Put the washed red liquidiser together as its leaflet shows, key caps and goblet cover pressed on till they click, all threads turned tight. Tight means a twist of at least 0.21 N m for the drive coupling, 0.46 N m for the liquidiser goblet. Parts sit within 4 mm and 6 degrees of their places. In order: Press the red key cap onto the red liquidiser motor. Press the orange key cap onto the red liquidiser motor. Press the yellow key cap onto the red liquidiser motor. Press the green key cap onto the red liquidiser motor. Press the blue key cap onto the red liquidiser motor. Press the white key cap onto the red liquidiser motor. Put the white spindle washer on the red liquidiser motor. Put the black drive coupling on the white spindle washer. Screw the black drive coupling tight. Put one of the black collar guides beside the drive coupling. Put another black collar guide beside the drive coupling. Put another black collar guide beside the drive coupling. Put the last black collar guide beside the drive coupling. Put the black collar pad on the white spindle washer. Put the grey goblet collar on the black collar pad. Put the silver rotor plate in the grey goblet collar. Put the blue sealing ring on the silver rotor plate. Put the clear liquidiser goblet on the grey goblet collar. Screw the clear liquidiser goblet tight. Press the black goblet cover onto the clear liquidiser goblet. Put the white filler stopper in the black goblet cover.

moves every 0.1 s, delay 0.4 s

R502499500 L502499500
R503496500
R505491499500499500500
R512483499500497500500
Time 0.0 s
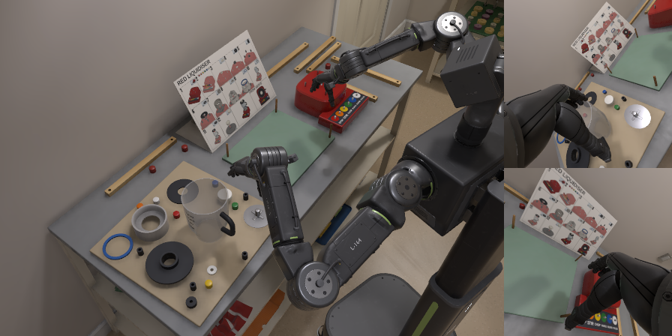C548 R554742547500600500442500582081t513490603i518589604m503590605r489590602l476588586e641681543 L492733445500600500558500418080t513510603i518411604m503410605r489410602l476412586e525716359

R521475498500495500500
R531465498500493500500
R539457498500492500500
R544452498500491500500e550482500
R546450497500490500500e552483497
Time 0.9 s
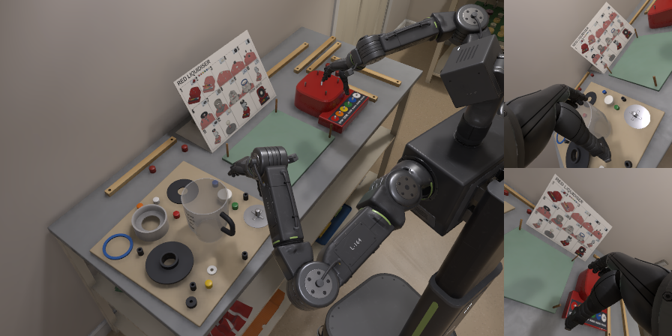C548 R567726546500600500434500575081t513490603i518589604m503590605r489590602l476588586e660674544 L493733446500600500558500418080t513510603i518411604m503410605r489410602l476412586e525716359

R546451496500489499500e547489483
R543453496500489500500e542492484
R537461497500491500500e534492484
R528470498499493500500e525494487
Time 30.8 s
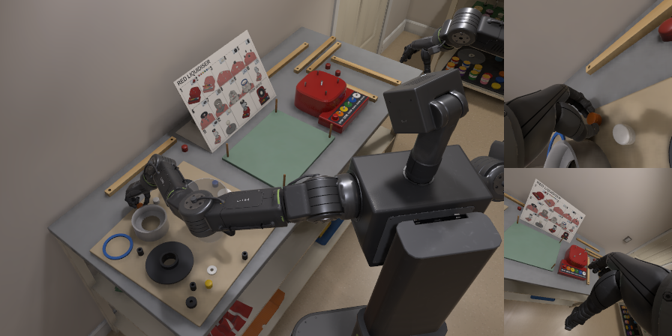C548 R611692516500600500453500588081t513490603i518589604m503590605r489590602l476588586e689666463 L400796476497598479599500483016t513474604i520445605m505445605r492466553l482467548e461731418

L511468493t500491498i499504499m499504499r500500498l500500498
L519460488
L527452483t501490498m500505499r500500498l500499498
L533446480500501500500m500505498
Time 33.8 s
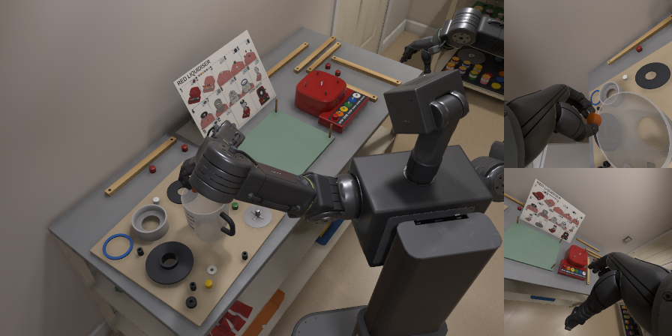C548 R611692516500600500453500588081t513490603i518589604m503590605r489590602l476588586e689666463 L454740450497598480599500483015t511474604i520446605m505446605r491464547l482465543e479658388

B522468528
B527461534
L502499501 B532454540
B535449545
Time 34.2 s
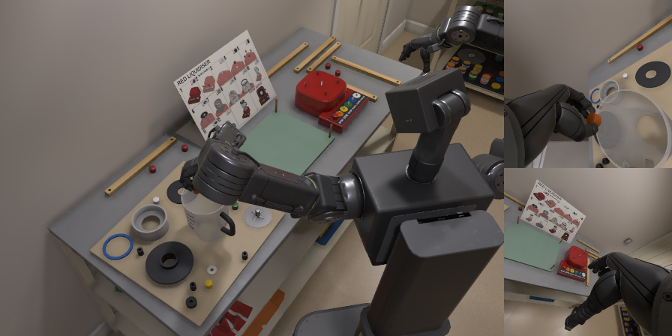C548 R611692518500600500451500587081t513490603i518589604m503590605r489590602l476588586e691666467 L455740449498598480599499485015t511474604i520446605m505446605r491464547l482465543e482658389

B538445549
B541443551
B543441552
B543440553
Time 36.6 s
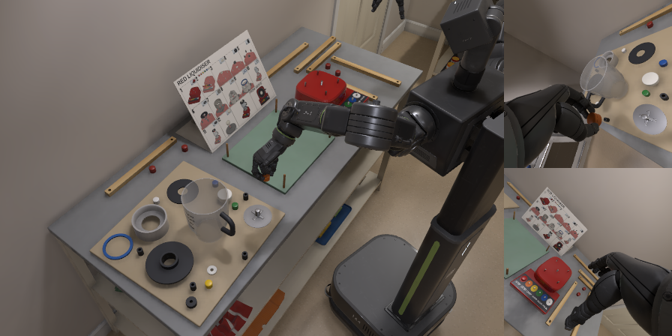C548 R609693594500600500416500554081t513490603i518589604m503590605r489590602l476588586e702666587 L503740459507598480594500533015t513474604i520446605m505446605r491464547l482465543e556658418

L503462503500504500500
L504465507500508500500
L506471510500512500500
L507478514500517500500
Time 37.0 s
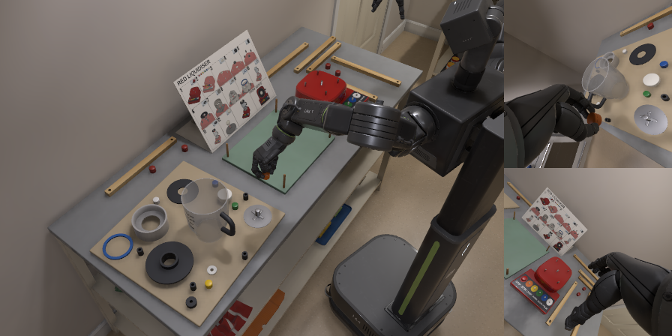C548 R608692594500600500416500554081t513490603i518589604m503590605r489590602l476588586e702666587 L503736459507598481594500533015t513474604i520446605m505446605r491464547l482465543e559657417

L508482517500521500500
L508484519500523500500
L509486521500525500500e503513486
L509487521500525500500e497520482
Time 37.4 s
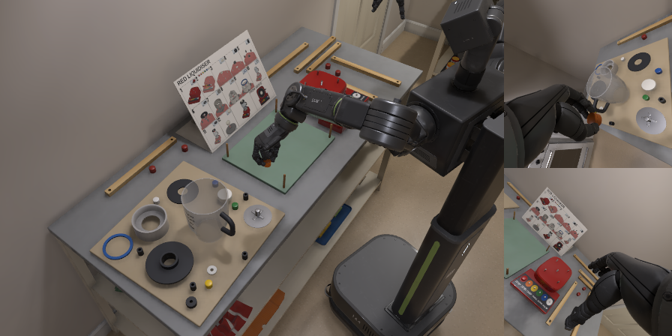C548 R609692594500600500416500554081t513490603i518589604m503590605r489590602l476588586e702666587 L505726462505598480598500522015t513474604i520446605m505446605r491464547l482465543e564655415

L509489521500526500500
L509490521501525500500
L509491521501525500500
L509492522501525500500
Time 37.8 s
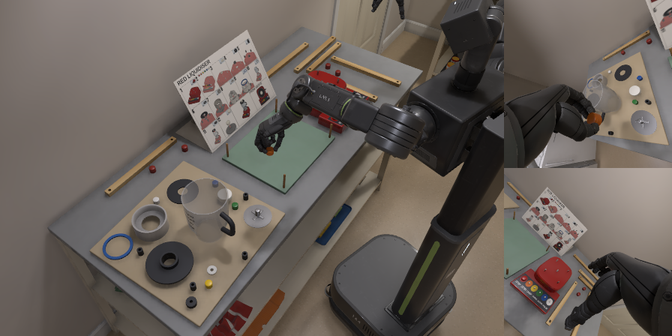C548 R609692594500600500416500554081t513490603i518589604m503590605r489590602l476588586e702666587 L507721468499598479600500496015t513474604i520446605m505446605r491464547l482465543e566659411

L509492522500526500500
L510494522500526500500
L510495521500526500500
L511497521501525500500
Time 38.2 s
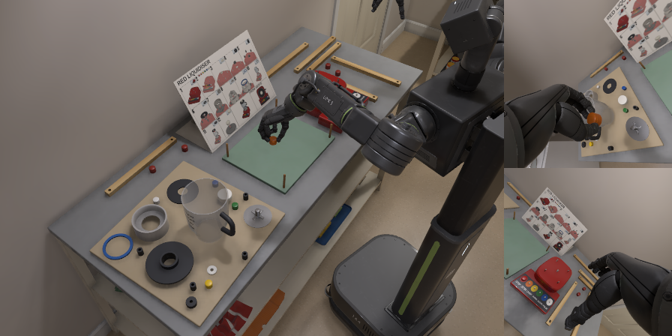C548 R609692594500600500416500554081t513490603i518589604m503590605r489590602l476588586e702666587 L509718475493598480595500468015t513474604i520446605m505446605r491464547l482465543e565664407

L511497522501525500500
L511499522501525500500
L511501523500526500500
L512503523500526500500
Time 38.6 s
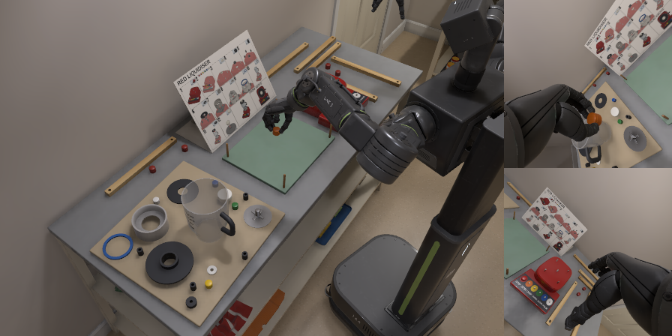C548 R609692594500600500416500554081t513490603i518589604m503590605r489590602l476588586e702666587 L512716482489598482584500445015t513474604i520446605m505446605r491464547l482465543e563667406

L513505523500526500500
L513507524501526500500
L514509524501525500500t500490497i499505499
L515511524501525500500
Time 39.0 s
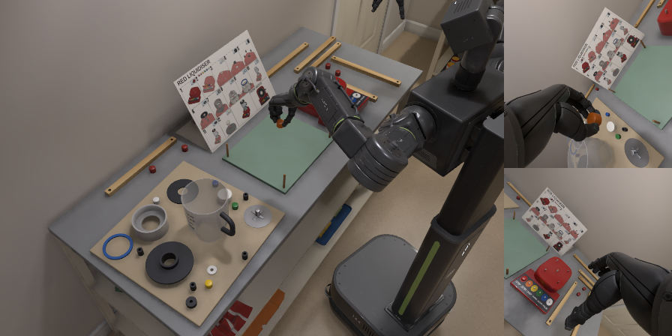C548 R609692594500600500416500554081t513490603i518589604m503590605r489590602l476588586e702666587 L515717490484598487562500422015t513474604i520446605m505446605r491464547l482465543e557673405

L516513525500525500500
L516517525500526500500
L517520526500526500500
L518523526501526500500
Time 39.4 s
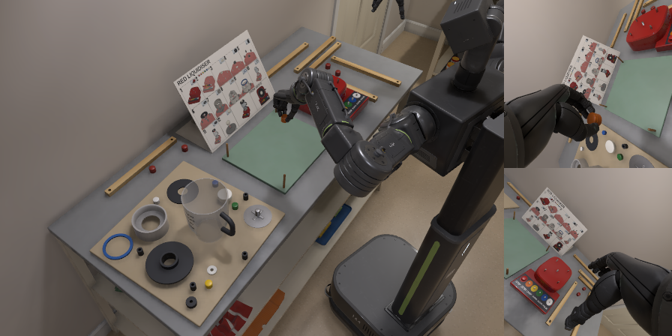C548 R609692594500600500416500554081t513490603i518589604m503590605r489590602l476588586e702666587 L519719497481598491541500409015t513474604i520446605m505446605r491464547l482465543e552677406

L519525527501525500500
L521527527500525500500
L522528528500525500500
L524529528500526499500
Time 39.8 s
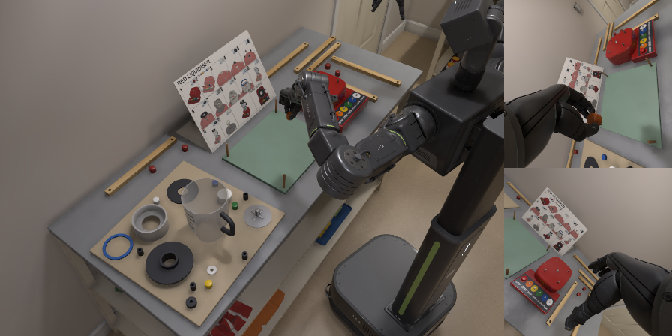C548 R609692594500600500416500554081t513490603i518589604m503590605r489590602l476588586e702666587 L524725507479598498510500400015t512474604i520446605m505446605r491464547l482465543e542686411

L525529528501526500500
L528530528501526500500
L530530529501525500500
L533530530500525500500
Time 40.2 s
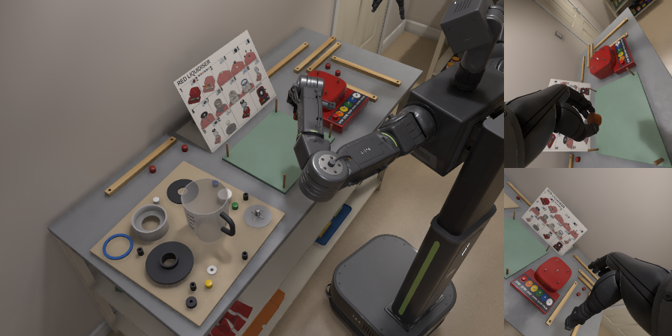C548 R609692594500600500416500554081t513490603i518589604m503590605r489590602l476588586e702666587 L531734516479598504481500402015t512474604i520446605m505446605r491464547l482465543e532698418

L536531530500525500500
L540531531500525500500e492550549
L544532531500526500500e495540550
L545532532500526500500e495528550
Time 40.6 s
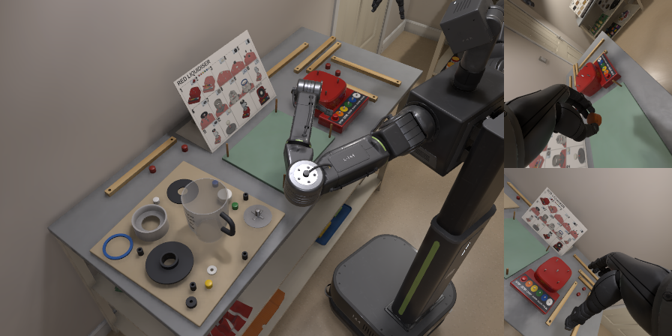C548 R609692594500600500416500554081t513490603i518589604m503590605r489590602l476588586e702666587 L539743524481598509458500409015t512474604i520446605m505446605r491464547l482465543e526713427

L545532534500526500500e498526552
L543531536501525500500e499519553
L540529540501525500500e503518558
L536528543501525500500e504512560
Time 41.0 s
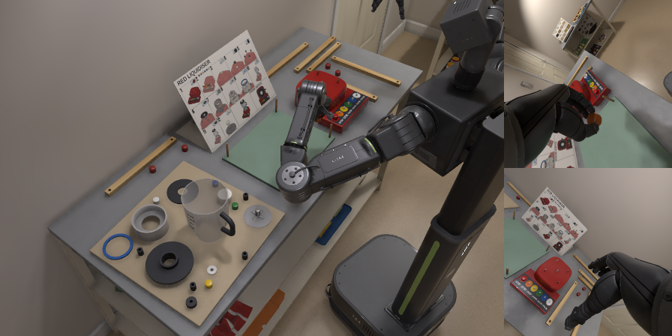C548 R609692594500600500416500554081t513490603i518589604m503590605r489590602l476588586e702666586 L553755536485598514431500427015t512474604i520446605m505446605r491464547l482465543e522733447

L532526547500526500500e508511563
L528525551500526500500e511506567
L524523554501525500500e515501568
L521522557501525500500e517495568
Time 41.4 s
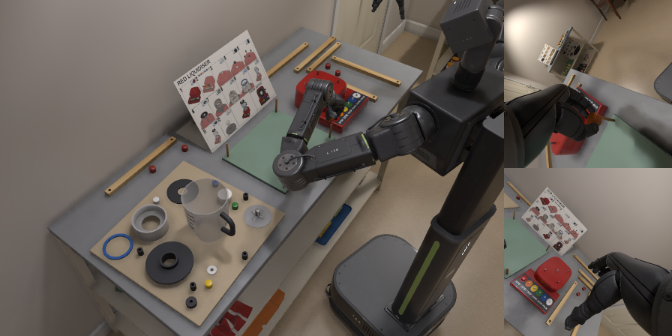C548 R609692594500600500416500554081t513490603i518589604m503590605r489590602l476588586e702666586 L565764547489598517416500447015t512474604i520446605m505446605r491464547l482465543e522738460

L518521557501524500500e521490567
L515518551501521500500e522488560
L511516542501517500500e521488549
L507514527501511500500e516493532
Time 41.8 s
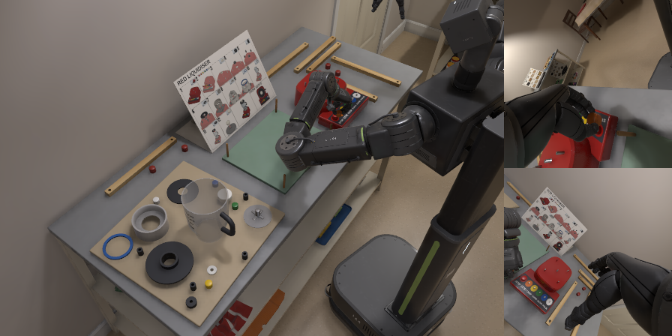C548 R609692594500600500416500554081t513490603i518589604m503590605r489590602l476588586e702666586 L575773566495598520403500476015t512474604i520446605m505446605r491464547l482465543e527740486

L503514514
L500510504
hold
hold
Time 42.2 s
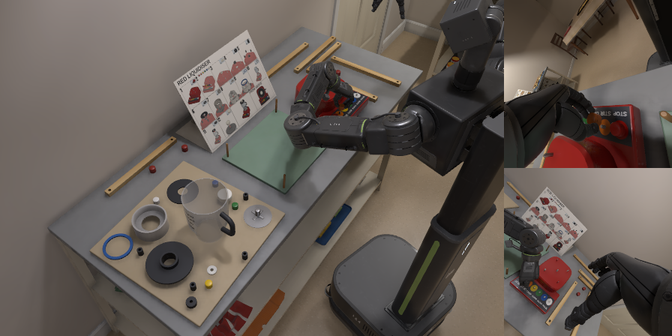C548 R609693594500600500416500554081t513490603i518589604m503590605r489590602l476588586e702666586 L580779581500598520400500498015t512474604i520446605m505446605r491464547l482465543e534737504

L500500499
hold
hold
L499503499
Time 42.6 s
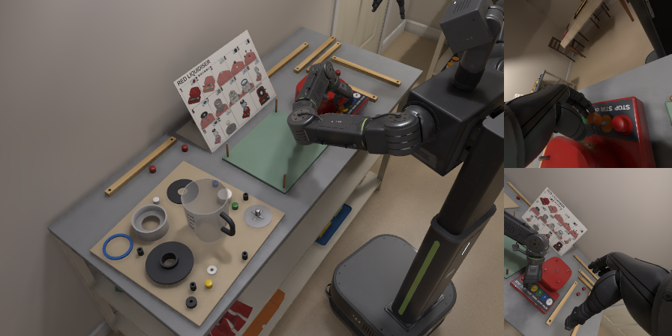C548 R609692594500600500416500554081t513490603i518589604m503590605r489590602l476588586e702666586 L580782582500598521400500500015t512474604i520446605m505446605r491464547l482465543e535737505

L498507499
L498510499
L499511499
L499510499
L500509499
L500506499
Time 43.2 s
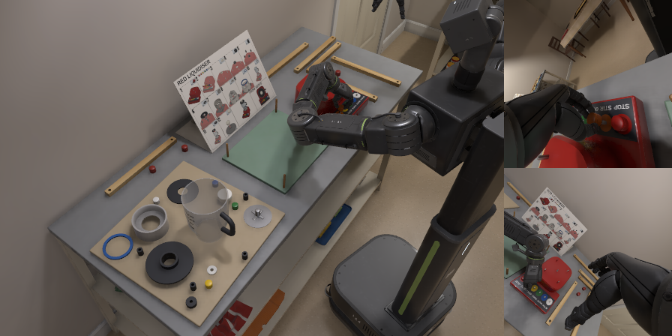C548 R609692594500600500416500554081t513490603i518589604m503590605r489590602l476588586e702666586 L580783582500598521400500499015t512474604i520446605m505446605r491464547l482465543e536738505

hold
hold
hold
hold
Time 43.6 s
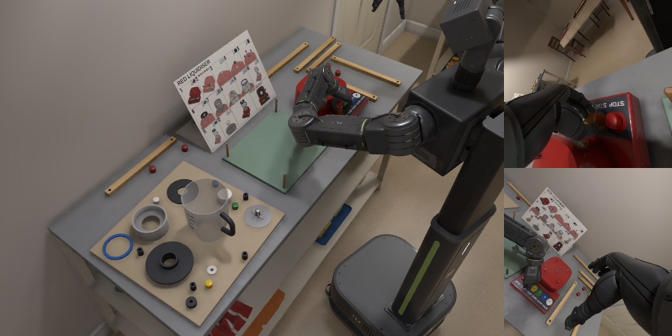C548 R609692594500600500416500554081t513490603i518589604m503590605r489590602l476588586e702666586 L579787582500598521400500499015t512474604i520446605m505446605r491464547l482465543e536740505

hold
hold
L500499498
hold
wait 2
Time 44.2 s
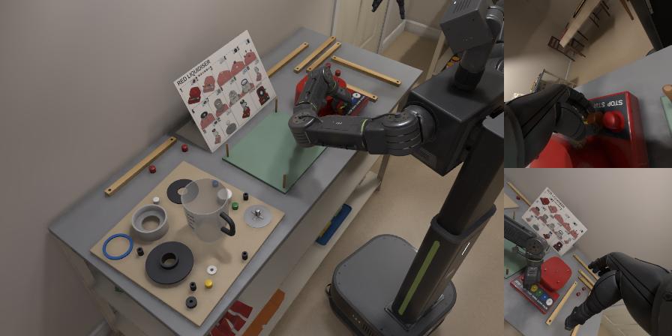C548 R609692594500600500416500554081t513490603i518589604m503590605r489590602l476588586e702666586 L579787582500598521400500499015t512474604i520446605m505446605r491464547l482465543e536740505

L500501499t500485495i499508498m500508496
L500504499t500483494i499509497m500509496
L500508499t501482494
L500511498
hold
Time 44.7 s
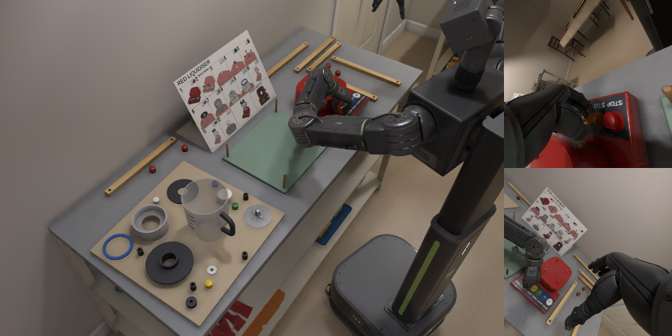C548 R609692594500600500416500554081t513490603i518589604m503590605r489590602l476588586e702666586 L579787582500598521400500499015t512474604i520446605m505446605r491464547l482465543e536740505

Lt503482494i498507498
Lt504481494
hold
L499502499
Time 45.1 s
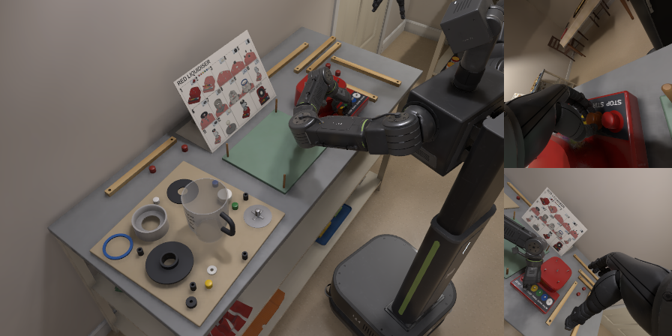C548 R609692594500600500416500554081t513490603i518589604m503590605r489590602l476588586e702666586 L579788582500598521400500499014t510474604i520448604m505447604r491464547l482465543e537741505

L499499499
L499496499
L499495499
L500495499
Lt505485495i499506498m500508497
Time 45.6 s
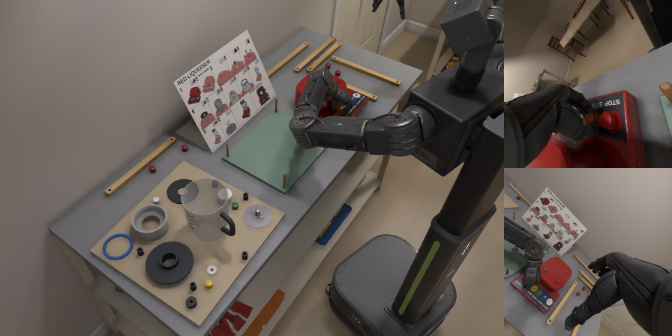C548 R609692594500600500416500554081t513490603i518589604m503590605r489590602l476588586e702666586 L579789582500598521400500499014t510474604i519448604m505447604r491464547l482465543e537741505

Lt504484495i499507498
L500497498t504482493i499509497m499510496
hold
hold
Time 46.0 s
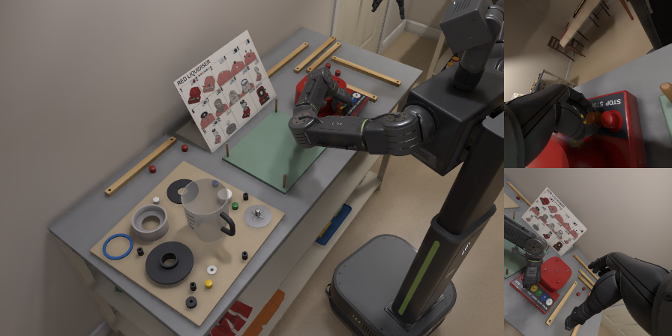C548 R609693594500600500416500554081t513490603i518589604m503590605r489590602l476588586e702666586 L579788582500598520400500499014t511473604i520446605m505446605r491464547l482465543e536740505

Lt502491498i499504499m500505499
Lt500501500i499500500m501500500
Lt500501500i500499500m501499500
Lt500501500i500498500m500498500
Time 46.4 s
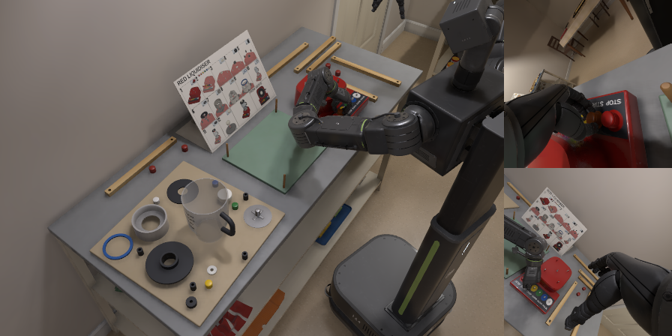C548 R609692594500600500416500554081t513490603i518589604m503590605r489590602l476588586e702666586 L579788582500598521400500499014t512473604i520446605m505446605r491464547l482465543e536740504

Lt500502500i500498500
Lt500502500i500497500m500498500
Lt500503500i500498500m500498499
hold
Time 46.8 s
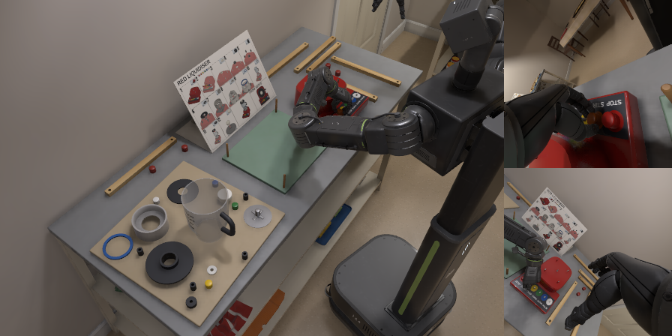C548 R609692594500600500416500554081t513490603i518589604m503590605r489590602l476588586e702666586 L579788582500598521400500499018t512476604i520445605m506445605r491464547l482465543e536740504

Lt501502500m500499500r500500502l500500502
Lr500501503l500501502
L500495499t501501500r500502506l501502505
L500488499r500500504l500501503
L498483496501499500500r500500502
L494482490500497500500r500500502l500500501
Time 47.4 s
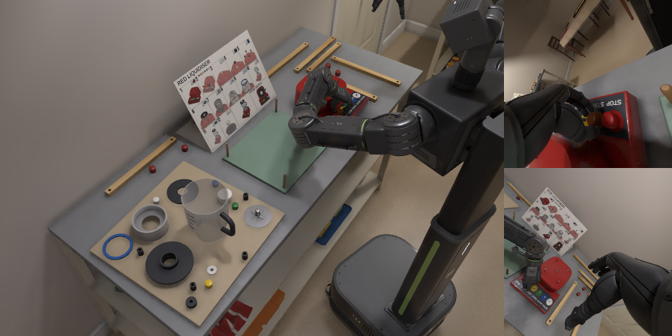C548 R609692594500600500416500554081t513490603i518589604m503590605r489590602l476588586e702666586 L579787582500598521400500499024t512479604i520442605m505442605r491464548l482465544e536740504

L486482480500492500500e482491477
L477480468500487500500l501500501e474489462
L468478457500483500500r500500502l501500501
L462476449500480500500l500500501
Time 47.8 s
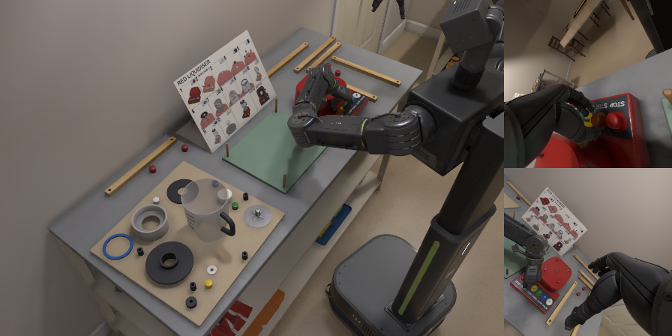C548 R609692594500600500416500554081t513490603i518589604m503590605r489590602l476588586e702666586 L579784582500598521400500499025t513480604i520442605m505442605r491465552l481467547e536739504

L460475446500478499500l500500501
L459475445500477499500l500500501
L459476444499477499500
L459477444499477500500
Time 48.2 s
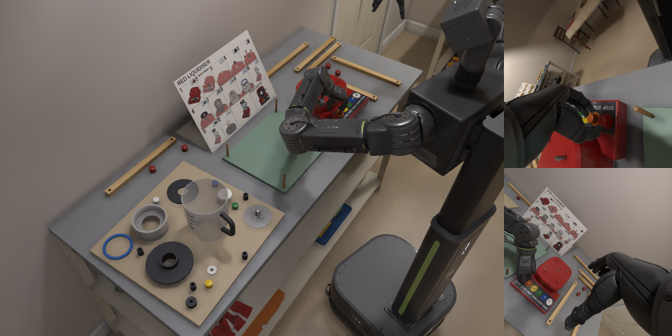C548 R609692594500600500416500554081t513490603i518589604m503590605r489590602l476588586e702666586 L569777570496598521402500482025t513480604i520442605m505442605r491466555l482467549e526735489

L459477443499478500500
L459477443499478500500
L460479442499478500500
L460480442499477500500
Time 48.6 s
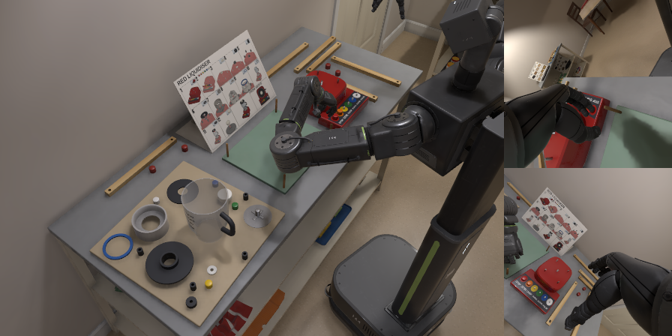C548 R609692594500600500416500554081t513490603i518589604m503590605r489590602l476588586e702666586 L558770555492598520408500460025t513480604i520442605m505442605r491466555l482467550e520731471

L460480442499477500500
L460481442499477500500
L461481441500477499500
L462482441500477500500
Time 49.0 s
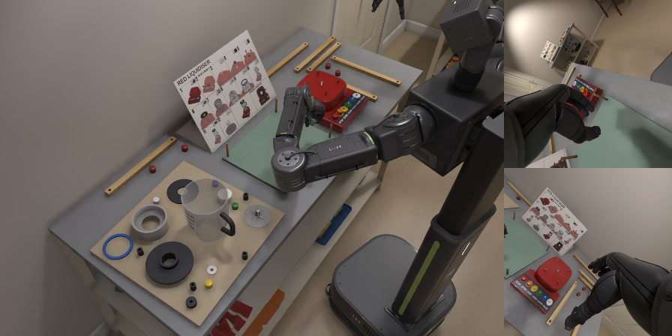C548 R609692594500600500416500554081t513490603i518589604m503590605r489590602l476588586e702666586 L542762534487598517423500437025t513480604i520442605m505442605r491466555l482467550e521720441

L462483440500477500500e541464448
L462484440499477500500
L462484440499477500500
L462485440499477500500
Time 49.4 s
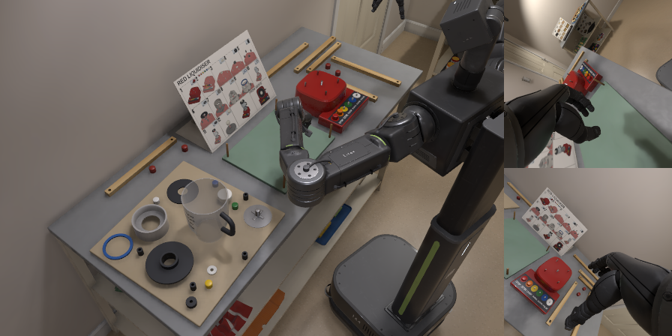C548 R609692594500600500416500554081t513490603i518589604m503590605r489590602l476588586e702666586 L531757518484598513439501421025t513480604i520442605m505442605r491466555l482467550e527710425

L463485439499477500500
L463485439500477500500
L463486439500477500500
L464487439500477500500
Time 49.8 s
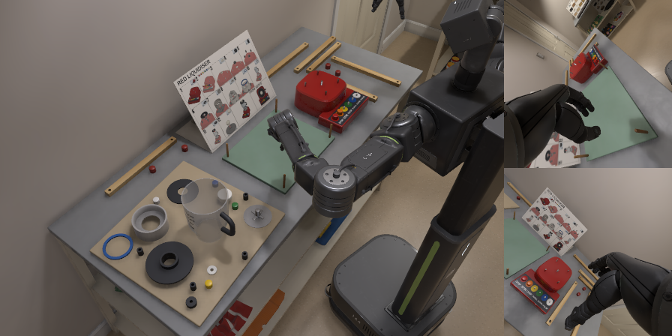C548 R609692594500600500416500554081t513490603i518589604m503590605r489590602l476588586e702666587 L518752499481598509461501408025t513480604i520442605m505442605r491466555l482467550e540698408

L464488438499477500500
L464490438499476500500
L464493438499476500500
L464496438499476500500
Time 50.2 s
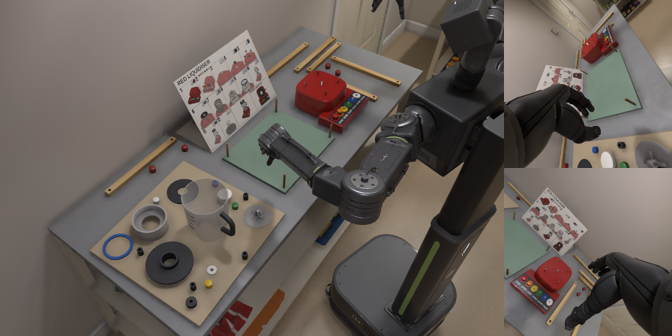C548 R609692594500600500416500554081t513490603i518589604m503590605r489590602l476588586e702666587 L504747477480598503489501401025t513480604i520442605m505442605r491466555l482467550e556692398

L464499437499476501500
L464502437499476501500
L464506437499475501500
L465509437499475500500
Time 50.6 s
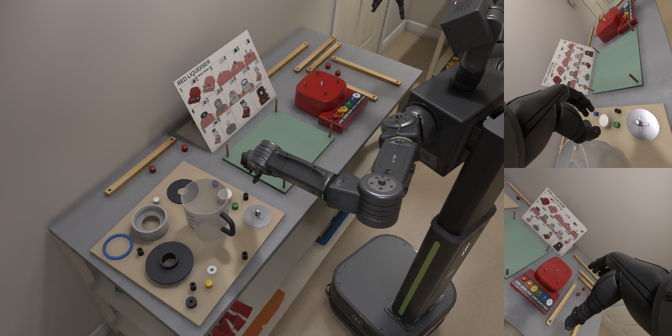C548 R608692594500600500416500554081t513490603i518589604m503590605r489590602l476588586e702666587 L493745460480598498512501401025t513480604i520442605m505442605r491466555l482467550e562691396

L465512438499475500500
L465515439499476500500
L466521441499476501500
L467527443499477501500
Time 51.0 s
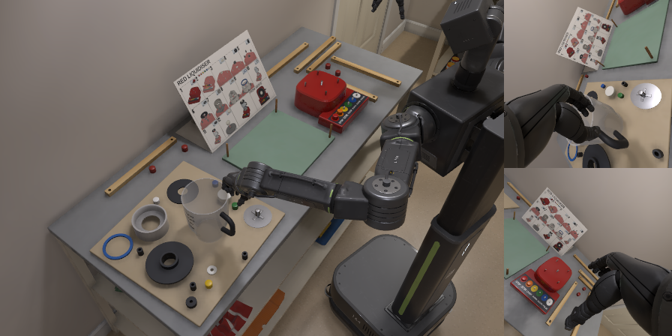C548 R609692594500600500416500554081t513490603i518589604m503590605r489590602l476588586e702666587 L481745440481598493538501407025t513480604i520442605m505442605r491466555l482467550e564691394

L470534448499479501500
L475542456499482501500e477517509
L481550467499486501500
L488557480
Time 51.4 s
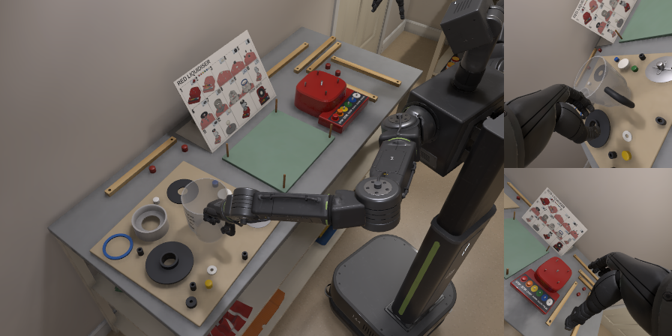C548 R608692594500600500416500554081t513490603i518589604m503590605r489590602l476588586e702666587 L468752418485598488564501423025t513480604i520442605m505442605r491466555l482467550e560694395

L494561490498495500500
L498563497
L500557500
L501545501499500501500
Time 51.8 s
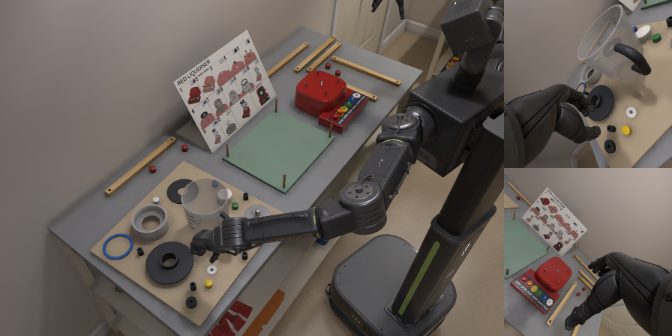C548 R608692594500600500416500554081t513490603i518589604m503590605r489590602l476588586e702666587 L461767405487598486576501435025t513480604i520442605m505442605r491466555l482467550e553701398

L501529501
L501515501
hold
hold
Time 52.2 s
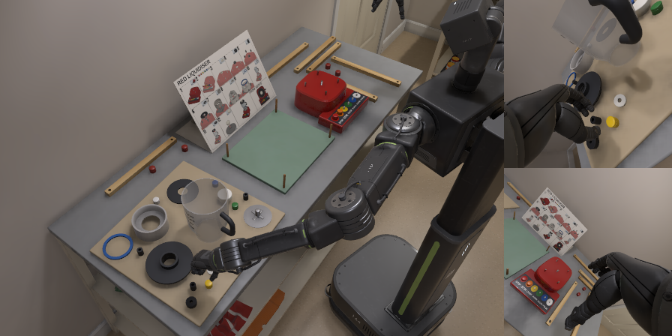C548 R608692594500600500416500554081t513490603i518589604m503590605r489590602l476588586e702666587 L460784404488598485577500436025t513480604i520442605m505442605r491466555l482467550e550708400

hold
hold
hold
hold
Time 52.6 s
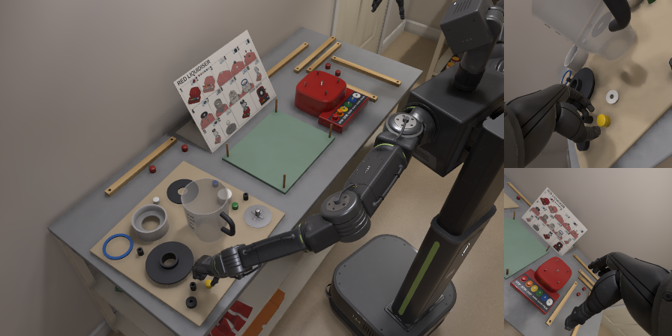C548 R608692594500600500416500554081t513490603i518589604m503590605r489590602l476588586e702666587 L460790404487598484577500436025t513480604i520442605m505442605r491466555l482467550e548713401

L502499501
L503499501
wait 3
L501504500t500503500i500497500m500497500
L502510501t500504500i500496500m500496500
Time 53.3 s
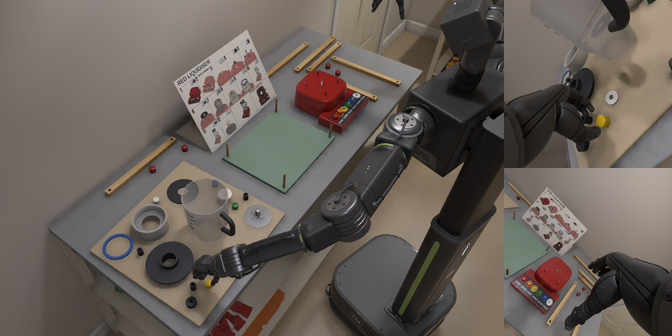C548 R608692594500600500416500554081t513490603i518589604m503590605r489590602l476588586e702666587 L461790405487598484577500436025t513480604i520442605m505442605r491466555l482467550e548713401

L502515501t500504500
L502515501m500498500
L501510500
L501505499
hold
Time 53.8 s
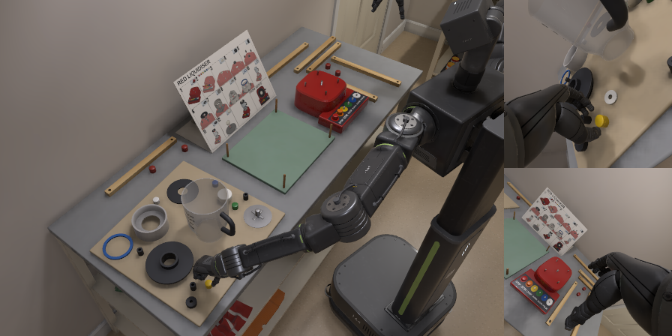C548 R608692594500600500416500554081t513490603i518589604m503590605r489590602l476588586e702666587 L461791404487598484577500436029t513482604i520440605m505439605r491466555l482467550e548713402

hold
hold
Lt500497500i500503500m500503500
Lt500491500i500508500m500508500
